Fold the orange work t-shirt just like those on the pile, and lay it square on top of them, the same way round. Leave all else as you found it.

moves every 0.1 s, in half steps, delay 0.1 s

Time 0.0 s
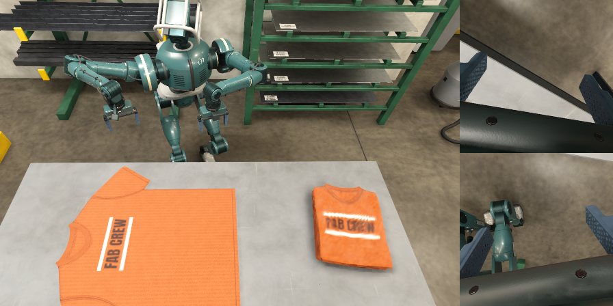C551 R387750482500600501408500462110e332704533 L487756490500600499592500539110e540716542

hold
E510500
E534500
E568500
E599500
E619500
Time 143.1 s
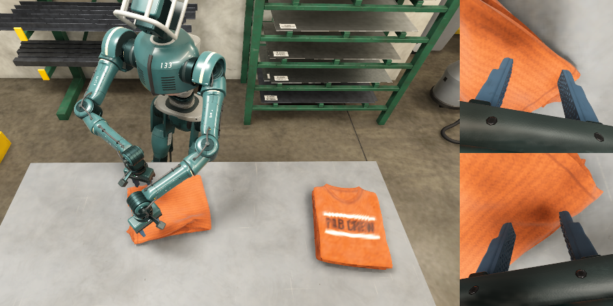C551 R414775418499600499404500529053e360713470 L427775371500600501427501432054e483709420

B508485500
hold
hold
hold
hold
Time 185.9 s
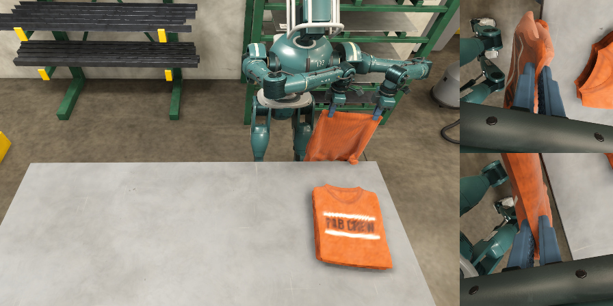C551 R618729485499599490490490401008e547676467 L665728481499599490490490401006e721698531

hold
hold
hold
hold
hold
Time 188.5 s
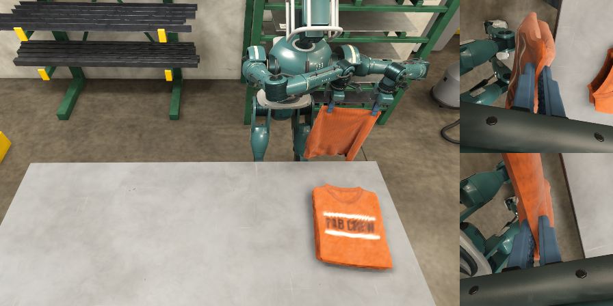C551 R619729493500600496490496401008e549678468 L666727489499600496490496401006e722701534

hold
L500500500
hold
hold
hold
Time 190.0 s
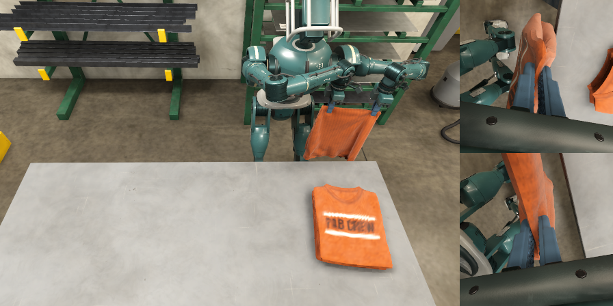C551 R619729493500600497490496401008e549678468 L666727489499600496490496401006e722701534

hold
hold
hold
hold
R498502496 L500500496
R499502490498500500500 L498502492498500500500
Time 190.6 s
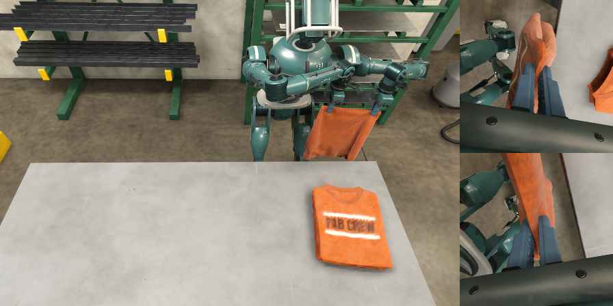C551 R619729493500600497490496401008e549678468 L666727488499600496490496401006e722701534

R497504484496500500500 L499506484
R497506478496500502500 L497506478498500500500
R498508470 L498508470498500500500
R496510464498500500500 L498510464496500500500
R494510460498500500500 L496512460
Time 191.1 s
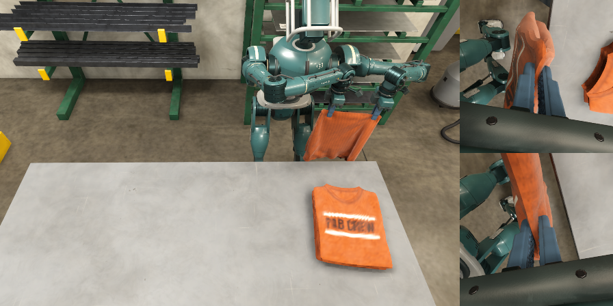C551 R619731488499600494490494401008e548679467 L666729484499600494490494401006e721701531

R495512456496500500500 L495512456496500500500
R495512450 L495514450
R495514448498500500500 L495514448496500500500
R495514446496500502500 L495514446
R495514446 L495514446496498500500
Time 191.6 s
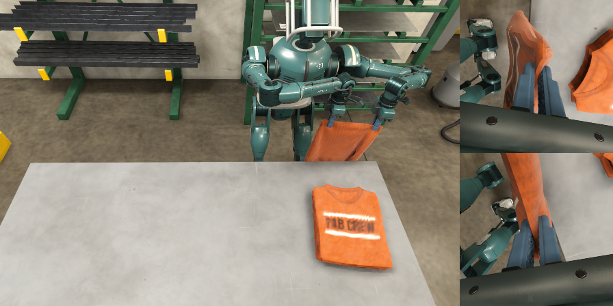C551 R617735474499600491490491401008e544682465 L664733470499600491490491401006e719702523

R495514446e488504497 L495516446e488500469
R493514444496500500500 L495516446496500500500
R495512446 L495512446
R495512448496500500500 L495512448496500500500
R495510450 L497514450
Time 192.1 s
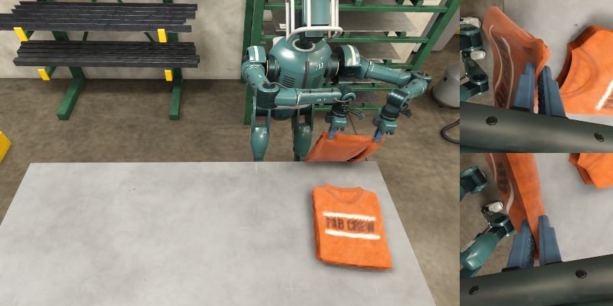C551 R616739460498599488490488401008e541684464 L663737455499599489490489401006e716703513

R495510452496498500500 L497512454496500500500
R495510454 L497510454496500500500
R495510454496500500500 L495510454496500502500
R497510452496500500500 L495510452494500502500
R497510450496500500500 L495512450
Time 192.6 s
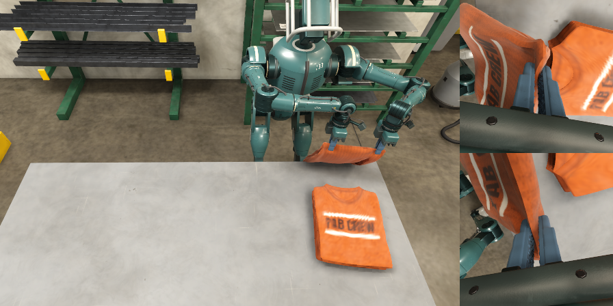C551 R614742447498599485490485402008e540687464 L662740442498599486490486401006e711705505

R495510448496500502500 L495512446496500500500
R493510444496500502500e506504500 L495512446496500500500
R495510444496500500500e506502500 L495512446494500500500
R495510446494500500500 L495510446
R495510448 L495510446496500500500
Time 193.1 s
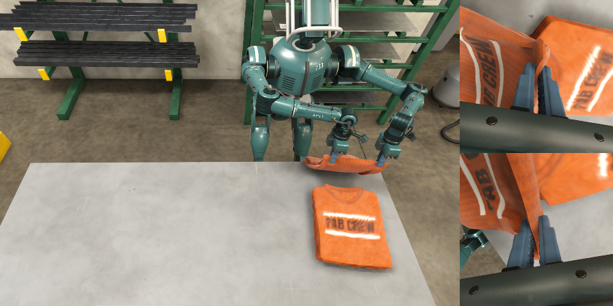C551 R613745432498598482490482402008e541689463 L660743428498598482490482402006e706706497

R495510448496500500500 L495510448496500500500
R495508450496500500500 L497510450494498500500e477494475
R497508454494498500500 L497510454e477496477
R496506458 L496506458496500500500
R496506460496500502500 L496506462494500502500
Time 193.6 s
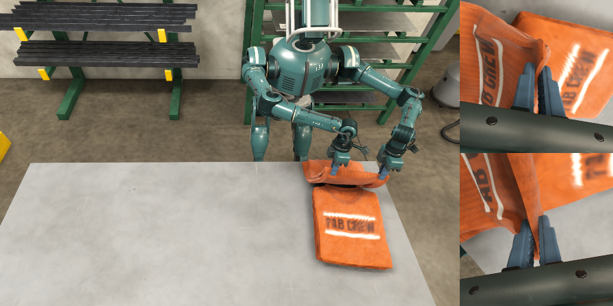C551 R612748419498598479491479403008e544692463 L659746414499598480491479403006e699706490

R496504468494500502500e512498501 L496506468
R497504476 L499506476496500500500
R497502482496500500500 L499502482496500500500
R499502488496500500500 L499502488496500500500
R500500492 L498500494496500500500
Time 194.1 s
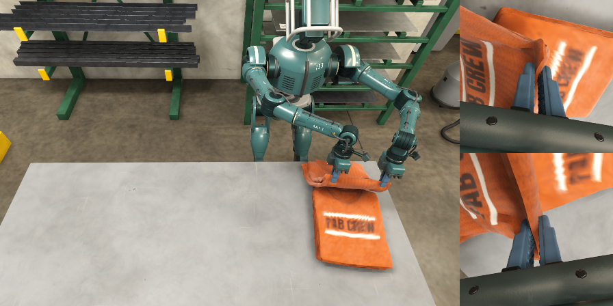C551 R611749412497597476491476403008e547693464 L658747407498597476491476403006e695706486

hold
hold
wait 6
R498500502 L500500502 B501500500
R498500506 L500500504 B502500500
R498500508 L498500506 B504501501
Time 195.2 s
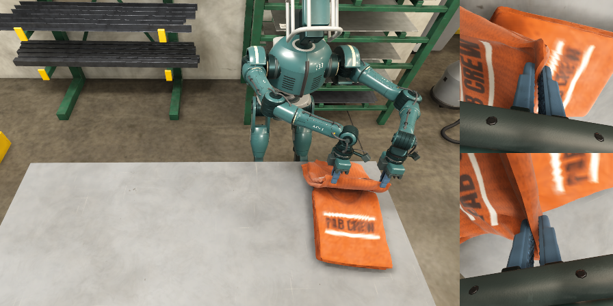C551 R611749411497597475491475404008e547694463 L658747407498597475491475404006e695707486

R495500510 L495500510 B505501501
R495500512500502500500 L495500512 B507501501
R495500516 L495500514500502500500 B508500501
R493500518 L493500516 B509501502
R491500519 L491500517 B510501502
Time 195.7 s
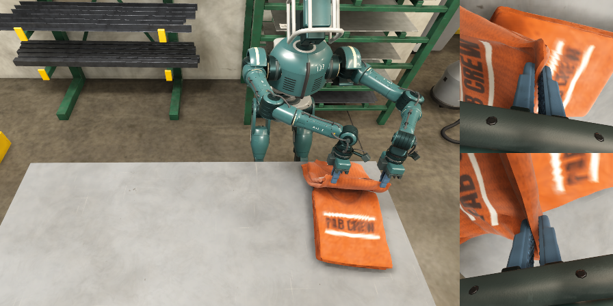C551 R611749412497597475490474404008e545693460 L658747407498597475491475404006e697707485

R491500523 L493498520 B512501502
R490500525 L493500522 B513501502
R490502525500502500500 L488500523500502500500 B514501503
R490502527 L488500527 B514502503
R488500529e480486501 L490498527 B515502503
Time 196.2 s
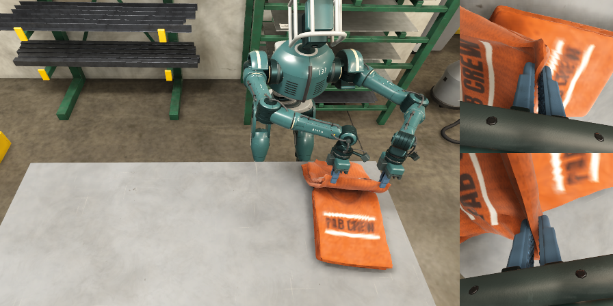C551 R611749411498597474490474404008e541692452 L658747407498597475490475404006e701707482

R488500531500502502500e482488501 L490500527 B516502503
R488500531e482492501 L488500527500502502500 B516501503
R488502531 L488500529 B516501503
R487500533 L488500531 B517502503
R487500533500502500500 L488500529 B517502503
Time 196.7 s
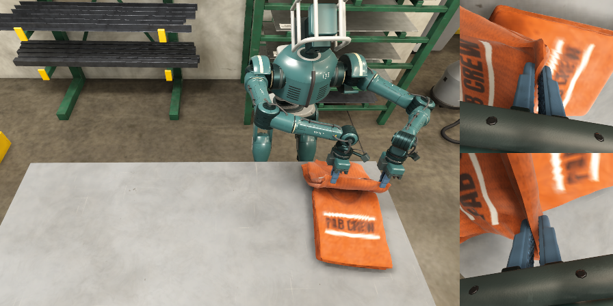C551 R611749411497596474490474404008e539690443 L658747407497597475490474404006e707708478

R489502531 L488500529500502500500 B517502503
R487500531 L487500529 B517501503
R487500531 L487498529 B516501503
R487500529502502500500 L490500527 B516502503
R489500529 L489500527500502500500 B515502503
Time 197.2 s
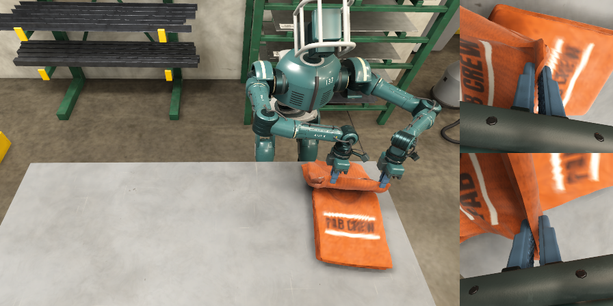C551 R610749411497596474490474404008e537689434 L658747406498597474490474404006e711708474

R491500529 L490500525 B515502503
R489500527 L490500525 B514501502
R489500525500502500500 L490498523 B513501502
R492500521 L492500519 B511501502
R494500521e498492502 L492500517500502500500 B510501502
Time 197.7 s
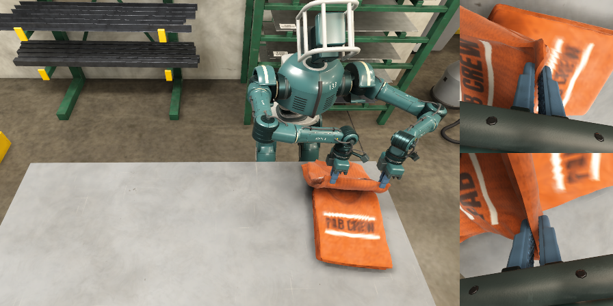C551 R610749411497597474490474404008e536689426 L658747406498597474490474404006e715709469

R494500519e496492502 L494500517 B510501502
R492500515e496494502 L494498515 B509501502
R495500512 L495500512 B507501501
R495500510500502502500 L497500510 B505500501
R497500508 L497498508 B504500501
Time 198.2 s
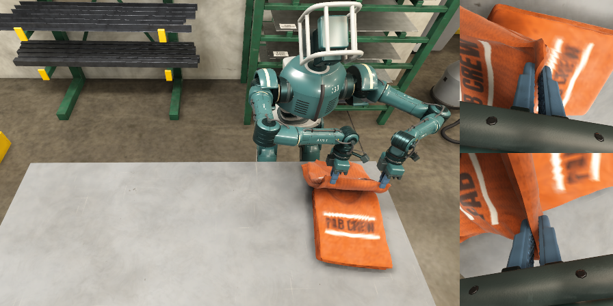C551 R611749411498597475490474404008e537687421 L658747406498597474490474404006e717709466

R497500506 L498498504
hold
L500500502
hold
hold
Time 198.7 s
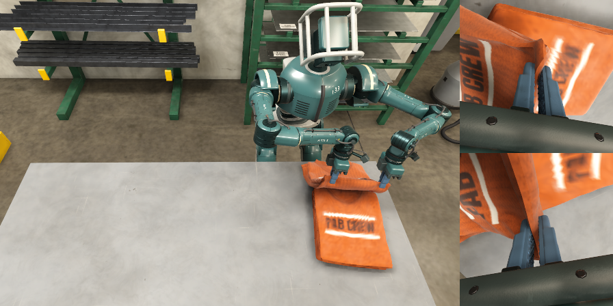C551 R610749411497597474490474404008e537687420 L658747406498597474490474404006e718709466

hold
R500502496 L500502496
R499504490 L499504490498500500500
R498508482498500500500 L498508482
R497510475 L499510476
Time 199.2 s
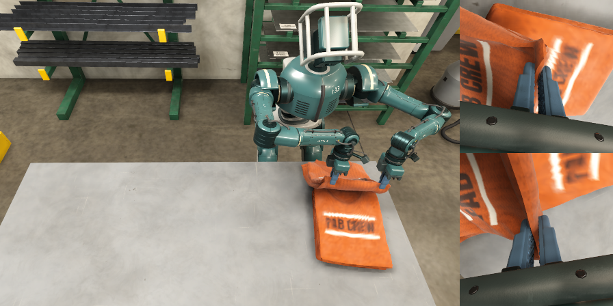C551 R610750410497597474490474404008e537687420 L657748405498596474490474404006e717709465

R498512468498498500500 L498512468
R498516462 L496516463498500502500
R497518455 L499518458
R497518453498500500500 L499520454496498500500
R495518451 L497520451
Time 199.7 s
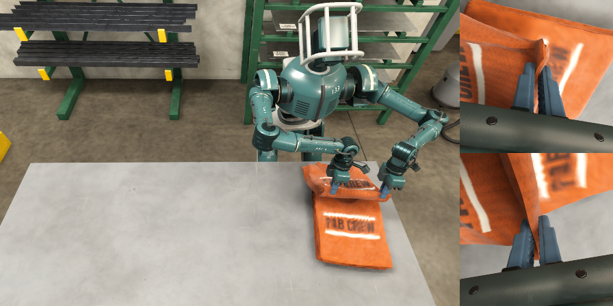C551 R610753401497596473490473404008e536690419 L657752397497596473490473404006e714711461

R496520449496498500500 L495522451
R496520449 L496522449
R498520449e506508499 L498522449498500500500
R497518451 L497520451496500500500
R497518453496500500500 L497518455
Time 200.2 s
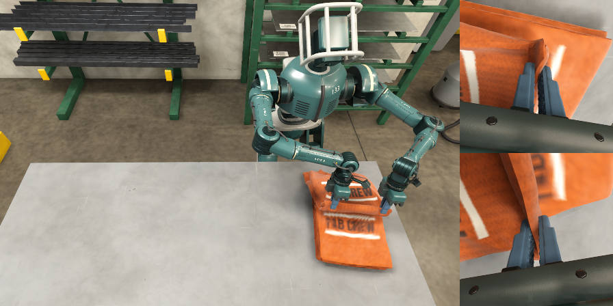C551 R609759387497596472491472404008e537694419 L656758382498596472491472404006e708713454

R495520453 L497518455496500502500
R495520451496500500500 L495520451
R496520447496500502500 L496522449496500500500
R496522445496500502500 L496524447496500500500
R496522445496500500500 L496524445496500500500
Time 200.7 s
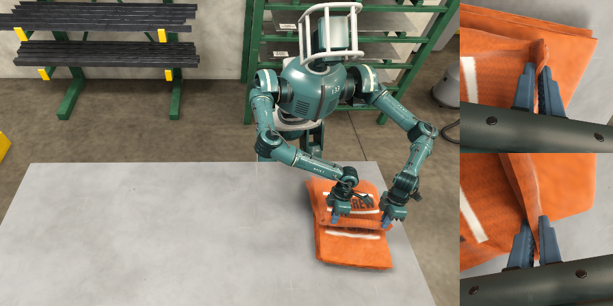C551 R607765373497595470491470405008e539699418 L655763369497595470491470405006e700716448

R496520447496500500500 L496522447496500500500
R495518451496498500500 L495520453496500500500
R495516457494498499500 L498518460496498500500e470502483
R497512470 L497512470494498501500e481498488
R498508480496500502500 L498506480
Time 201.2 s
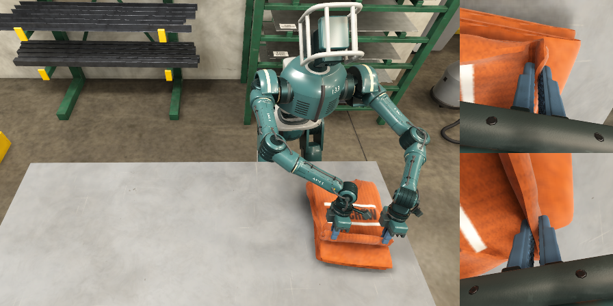C551 R606771361497594467491467406008e544704418 L653769357497595467491467406006e691718442

L499502490
L500502496
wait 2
L500500500
hold
R500500498 L500500498
R501502492 L501504492
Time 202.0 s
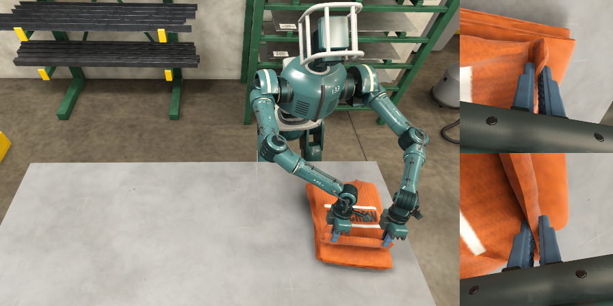C551 R606771359496594466492466406008e545705418 L653770355497594466492466406006e689718441

R502508484498500500500 L502508484
R503514472 L503514474
R504516464 L504518466498502498500
R505516458 L504520460
R505518458498502498500 L504522460
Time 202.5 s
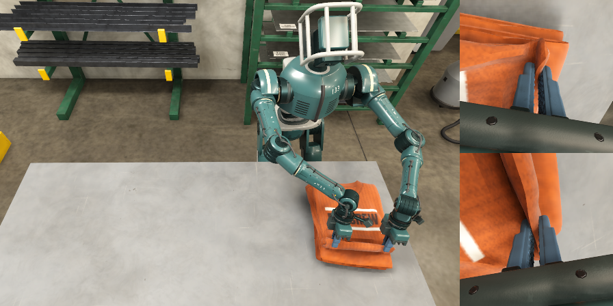C551 R607774354496594466491466406008e550707419 L654772350497594466491466407007e684718439

R504516464 L506520466
R503514472 L505518476
L504518484
hold
L503516494
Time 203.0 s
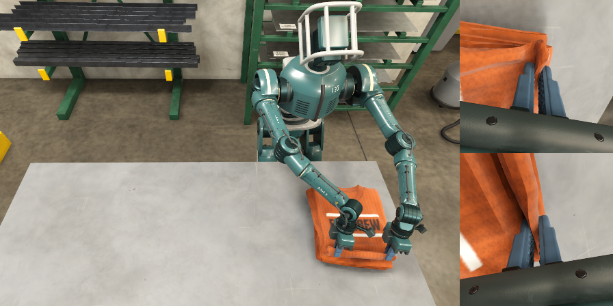C551 R607776348497594466490466406008e559711421 L654774344497594466490465407007e673718435

R501508494
hold
hold
R501508494498498500504 L505514494
R501506492500498502510 L505514492502498500505
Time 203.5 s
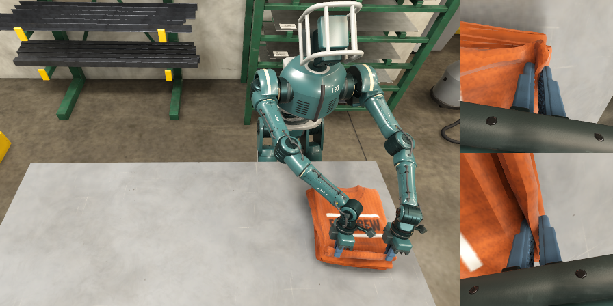C551 R607776348497594466490466407008e559711421 L654774343497594465490465407007e673718435

R499504492500500502495 L507512491
R502504496 L507510493500498500509
R500502496498500500503 L507508495
R501500494498498500518 L507508495498500498509
R499498494498500502500 L505506494
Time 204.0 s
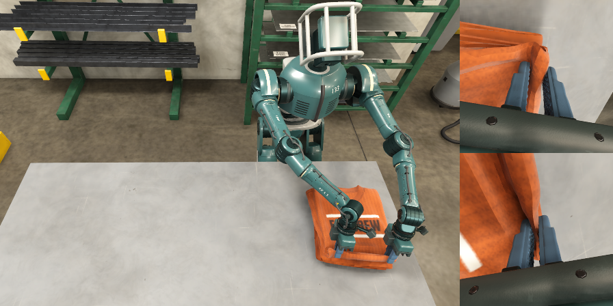C551 R608776346497594465491465407012e560711421 L655773342496594466492466407017e671717434

R500498496498500502515 L504508498498500500511
R502500498496500500500 L504508498496500500500
hold
L504510502
hold
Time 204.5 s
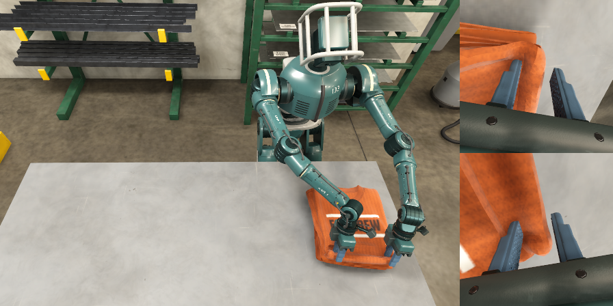C551 R607775345497593462491462408035e559711421 L654772340496593463491462408035e672717434

hold
R502488502500500500503 L506496505500498500503
R502472504500500502505e492474497 L505478507502498498505
R501454508 L505458509
R501442512502500500517 L501442510500500500521
R502438522506500499500 L502436520502500500500
